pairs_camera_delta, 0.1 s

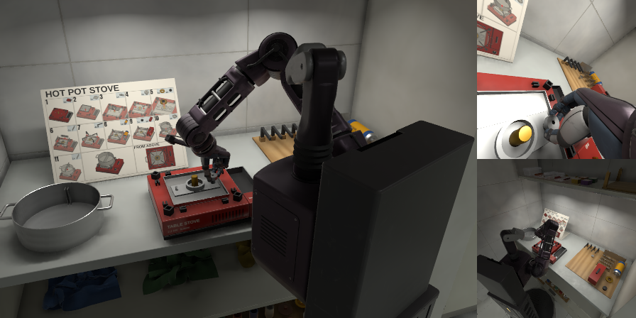R -71 45 1089, 0 88 47, 50 -40 76, 20, tips 13 23 105, 20 56 106, 5 55 105, -8 36 47, -18 35 43. Base. Camera 643, 1 -88 -47

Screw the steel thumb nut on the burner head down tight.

position x=+0 y=+0 z=+0 rotation rx=+0.0 ry=-0.1 rz=+0.0 grip=+3 thumb thumb_x=+0 thumb_y=-2 thumb_z=+0 index index_x=+0 index_y=+3 index_z=+0 middle middle_x=+0 middle_y=+3 middle_z=+0 ring ring_x=+0 ring_y=-1 ring_z=+0 little little_x=+0 little_y=+0 little_z=+0 | base forward=+0 left=+0 turn_left=+0.0
